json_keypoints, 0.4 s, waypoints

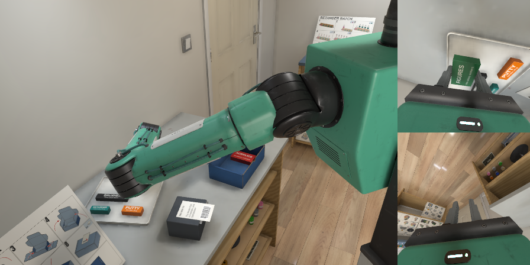R 436 -301 939, 38 0 -92, -1 100 0, 26. L 562 558 885, 12 25 -96, -90 43 0, 53. Base. Camera -440 587 1649, 83 -23 -52, -31 -95 -7
{"right": {"points": [389.6, -301.6, 1049.6, 435.8, -324.3, 938.8, 435.5, -278.3, 938.7]}, "left": {"points": [547.6, 527.5, 1000.4, 528.8, 573.6, 885.2, 594.9, 542.0, 885.1]}, "base": [0.0, 0.0, 0.000]}

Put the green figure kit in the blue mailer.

{"right": {"points": [389.5, -301.2, 1049.7, 435.7, -324.0, 939.0, 435.3, -278.0, 938.9]}, "left": {"points": [491.2, 468.1, 1050.9, 479.5, 514.1, 935.6, 537.7, 479.9, 935.8]}, "base": [0.0, 0.1, 0.000]}
